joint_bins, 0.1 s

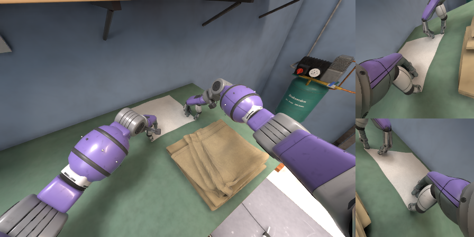R joints 83 31 -38 45 77 -59 -49, 676 -265 17, 6 5 -100, 75 65 8, 25, tips 15 26 124, 21 66 125, 4 66 125, -13 65 122. L joints 75 9 -55 77 25 -62 27, 612 -51 17, 7 -3 -100, -90 43 -8, 26, tips 15 -26 124, 21 -66 125, 4 -67 125, -13 -65 122. Torso joints 409. Base. Head -18 42. Camera 172 -26 496, 71 -23 -67, -31 -95 0

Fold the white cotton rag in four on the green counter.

128 128 128 128 128 128 129 40 128 129 128 128 126 128 128 126 128 128 128 128 128 128 128 127 128 128 128 41 128 129 128 128 129 128 128 130 128 128 128 128 128 128 128 128 128 128
